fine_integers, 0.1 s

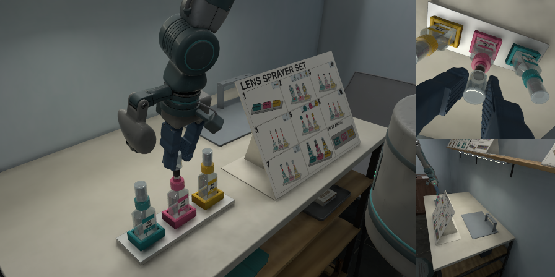R 459 351 166, 25 0 -97, 0 100 0, 22. Base. Camera 2 714 532, 61 -63 -48, -72 -70 -1
45897,35099,16617,-10,28904,-43,2245,0,0,0

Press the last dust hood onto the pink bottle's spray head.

45970,35118,14927,-4,28903,-17,1318,22,-5,1
